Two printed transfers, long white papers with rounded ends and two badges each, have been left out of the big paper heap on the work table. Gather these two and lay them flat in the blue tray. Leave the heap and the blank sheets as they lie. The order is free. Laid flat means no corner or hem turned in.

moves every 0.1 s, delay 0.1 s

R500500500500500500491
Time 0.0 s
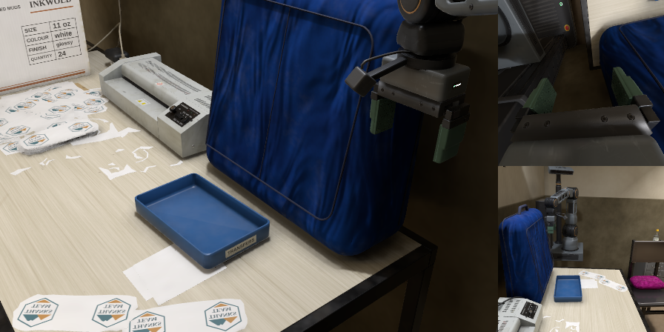C530 R554582405500600500440500580094e577519324

R491504496500502500500
R477511491500505500500
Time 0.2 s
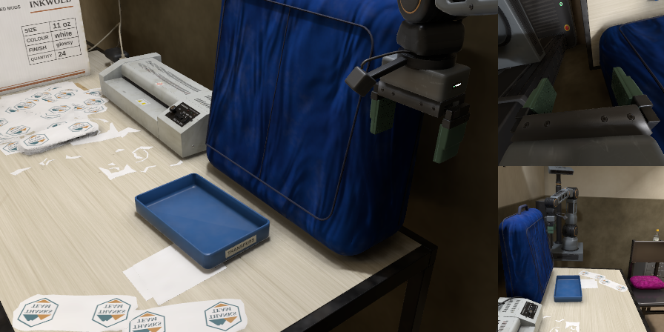C530 R552583404500600500441500581094e577519324

R465516487500507500500
R458519487500507500500
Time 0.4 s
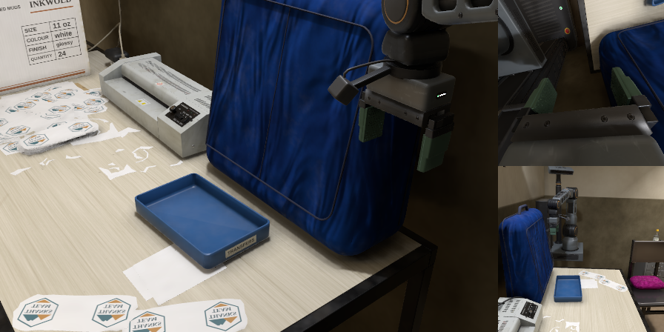C530 R547585402501600500444500583087e577519324

R455520488500507501500
R454520489500507501500
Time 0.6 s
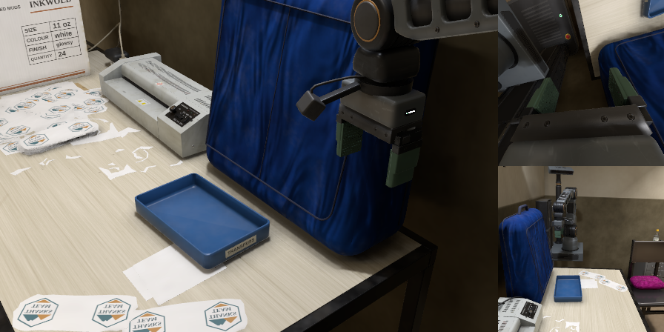C530 R538589399501600500448500586085e577519326

R454521491500507500500
R453521493500507500500
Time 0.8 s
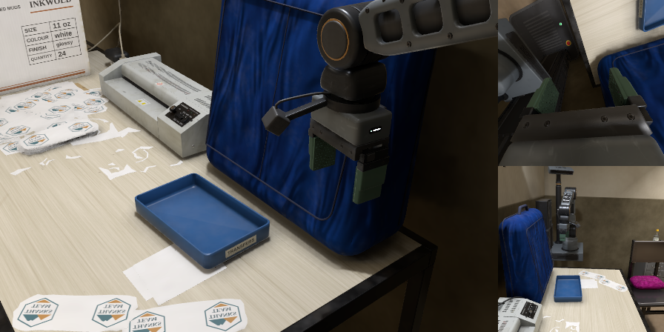C530 R528594397501600500453500588085e575518329

R453520495499507501500
R453520495499508501500
